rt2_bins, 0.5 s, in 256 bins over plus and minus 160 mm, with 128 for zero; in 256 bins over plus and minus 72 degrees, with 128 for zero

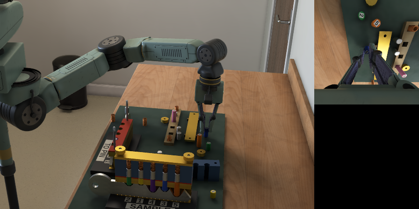R 788 42 54, 0 0 -100, -99 15 0, 12. Base. Camera 616 -1220 744, 1 90 -44, 100 0 2

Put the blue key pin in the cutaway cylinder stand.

0 121 123 149 128 128 128 238 128 128 128
